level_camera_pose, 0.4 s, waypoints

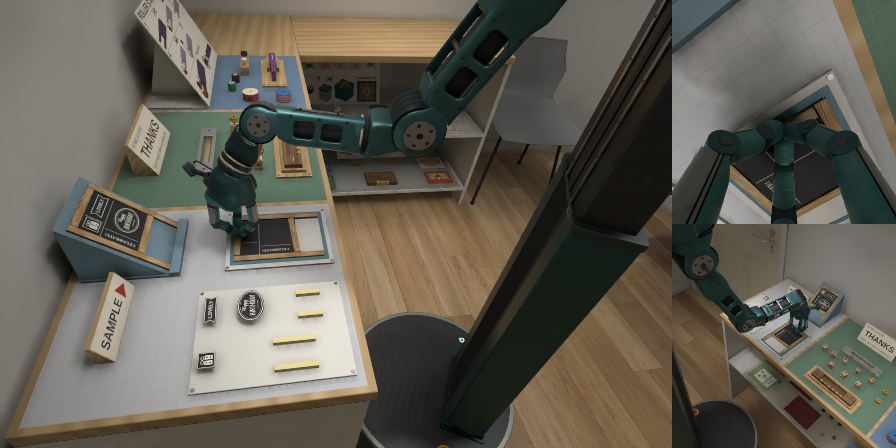R -163 581 599, -1 100 10, 80 -5 59, 2, tips 0 -8 153, 6 4 152, -10 6 154. Base. Camera 1456, 5 68 73, 100 -7 0
R459645400499600510580495559002t500500500i500500500m500500500 B500500500

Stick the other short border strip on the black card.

R459647400501600495580503559000t500505498i497498498m507496496
